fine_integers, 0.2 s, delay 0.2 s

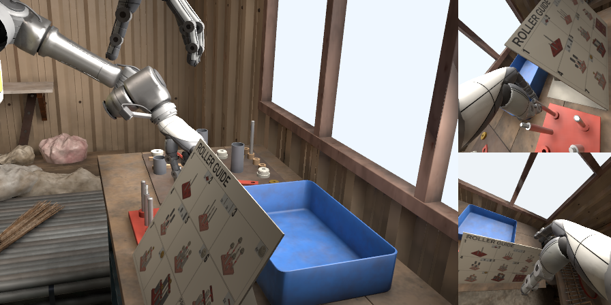R 596 -373 470, 0 0 -100, 100 -7 0, 104, tips 9 -10 133, 25 112 135, 7 113 135, -11 113 131. L 616 -93 143, 2 -1 -100, -90 43 -2, 0, tips 17 -40 134, 17 -63 135, 7 -49 68, -11 -46 60. Base. Camera 715 -1088 569, 0 94 -33, 100 1 4
59581,-37280,46962,-22894,-21451,14,10370,876,-997,13307,2488,11225,13492,651,11268,13535,-1137,11308,13135,61563,-9255,14325,-16724,26515,-320,0,1683,-4004,13397,1735,-6281,13496,714,-4854,6801,-1093,-4643,6010,0,0,0

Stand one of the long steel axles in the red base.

59589,-37271,46978,-22895,-21454,15,10370,877,-993,13308,2491,11221,13493,655,11266,13535,-1140,11305,13136,61565,-9254,13995,-16727,26516,-328,0,1682,-3889,13386,1730,-6388,13494,709,-4802,6832,-1091,-4588,6034,-10,9,-2
